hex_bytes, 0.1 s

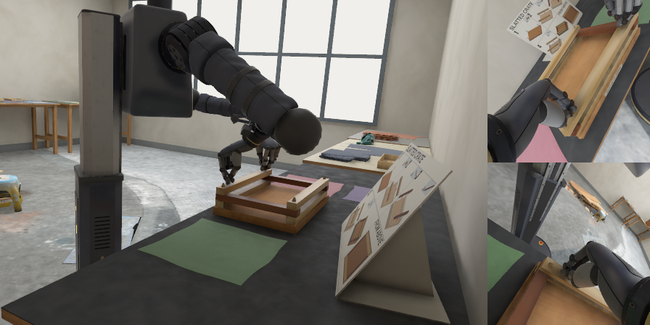R -26 262 1060, 0 100 1, -90 0 44, 0, tips 15 52 119, 23 44 123, 5 39 118, -10 42 59, -21 41 54. L 95 261 1294, 1 100 0, -55 1 83, 0, tips 15 -44 121, 23 -46 124, 6 -47 123, -10 -43 56, -22 -42 51. Base. Camera 1160, 1 19 98, 100 -8 0

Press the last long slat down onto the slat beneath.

8017FE804800800800FFF8008008008008008008008008008008008007FA7F880E8007FF805800800800FFF7ED83C83080E7DE8188037DB81D7F47FC7F17FE7FA7F3800800800
